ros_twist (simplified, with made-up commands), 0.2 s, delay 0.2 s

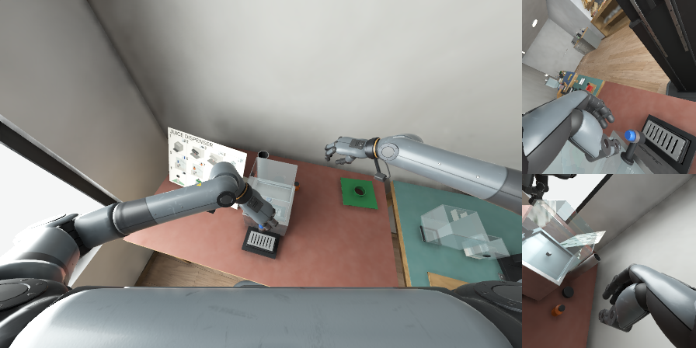R 557 -273 320, 31 7 -95, 47 85 22, 18, tips 16 30 124, 25 64 125, 6 64 124, -13 40 67. L 349 -4 252, 19 -15 -97, 61 79 0, 30, tips 16 -23 123, 26 -70 125, 6 -70 125, -13 -40 66. Base. Head 0 55. Camera 122 0 842, 57 0 -82, 0 -100 0

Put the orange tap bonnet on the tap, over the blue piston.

right_twist: {linear: {x: 0.051, y: 0.055, z: -0.146}, angular: {x: 0.09, y: 0.00, z: -0.17}}
right_gripper: {position: 0.031}
right_thumb: {thumb_x: 0.000, thumb_y: -0.042, thumb_z: 0.004}
right_index: {index_x: 0.004, index_y: 0.040, index_z: 0.000}
right_middle: {middle_x: 0.000, middle_y: 0.036, middle_z: -0.002}
right_ring: {ring_x: 0.000, ring_y: 0.000, ring_z: 0.000}
left_twist: {linear: {x: 0.027, y: 0.150, z: 0.037}, angular: {x: -0.13, y: -0.09, z: 0.48}}
left_gripper: {position: 0.031}
left_thumb: {thumb_x: 0.000, thumb_y: 0.000, thumb_z: 0.000}
left_index: {index_x: 0.000, index_y: 0.000, index_z: 0.000}
left_middle: {middle_x: 0.000, middle_y: 0.000, middle_z: 0.000}
left_ring: {ring_x: 0.000, ring_y: 0.000, ring_z: 0.000}
cmd_vel: {linear: {x: 0.000, y: 0.000}, angular: {z: 0.00}}
head: {pan: 0.00, tilt: 0.00}
